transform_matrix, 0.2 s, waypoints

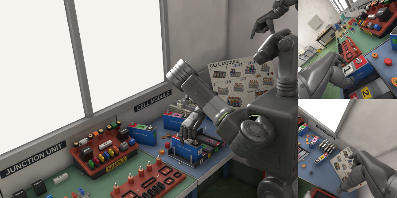R 317 -414 1312, 0 5 -100, 100 1 0, 72, tips 15 -12 123, 15 106 124, 6 44 75, -10 40 67, -21 39 60. L 391 88 945, 1 16 -99, -1 -99 -16, 25, tips 16 -20 124, 15 -74 125, 6 -45 62, -10 -43 56, -22 -42 51. Base. Camera -412 1020 1724, 68 -61 -41, -69 -72 -8
right matrix: -0.013 1.000 0.002 0.317 0.999 0.013 0.050 -0.414 0.050 0.003 -0.999 1.312; gripper: 0.072; thumb: 0.015 -0.012 0.123; index: 0.015 0.106 0.124; middle: 0.006 0.044 0.075; ring: -0.010 0.040 0.067; little: -0.021 0.039 0.060
left matrix: 1.000 -0.012 0.011 0.391 -0.013 -0.987 0.162 0.088 0.008 -0.162 -0.987 0.945; gripper: 0.025; thumb: 0.016 -0.020 0.124; index: 0.015 -0.074 0.125; middle: 0.006 -0.045 0.062; ring: -0.010 -0.043 0.056; little: -0.022 -0.042 0.051
base: 0.000 0.000 0.000

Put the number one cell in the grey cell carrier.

right matrix: -0.045 0.999 0.001 0.317 0.994 0.045 0.098 -0.436 0.098 0.006 -0.995 1.292; middle: 0.006 0.043 0.075; little: -0.021 0.039 0.061
left matrix: 1.000 -0.012 0.011 0.391 -0.014 -0.987 0.162 0.087 0.008 -0.162 -0.987 0.945; gripper: 0.024; thumb: 0.016 -0.021 0.124; index: 0.015 -0.071 0.125; ring: -0.011 -0.043 0.056; little: -0.022 -0.042 0.050
